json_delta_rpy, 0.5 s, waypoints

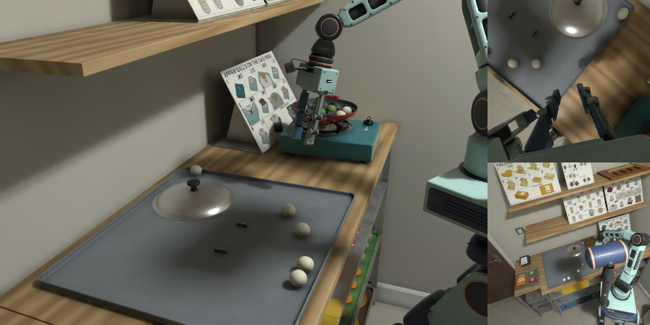R 425 243 166, 3 24 -97, 99 -11 0, 42. Base. Camera -445 1084 595, 74 -55 -39, -60 -80 -2

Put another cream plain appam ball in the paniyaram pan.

{"arm": {"position": {"x": -131.1, "y": 122.0, "z": -65.3}, "rotation": {"roll": -3.4, "pitch": 0.3, "yaw": 10.3}}}
